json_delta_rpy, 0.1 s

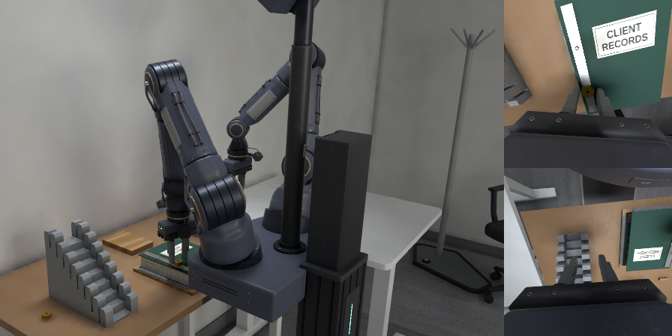R 307 -201 211, 0 0 -100, -2 100 0, 40. L 292 96 86, 0 0 -100, -29 -96 0, 32. Base. Camera -647 1079 746, 55 -79 -27, -81 -58 4

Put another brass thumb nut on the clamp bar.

{"left": {"position": {"x": -1.0, "y": 11.7, "z": 8.9}, "rotation": {"roll": 0.0, "pitch": 0.0, "yaw": 3.2}}}
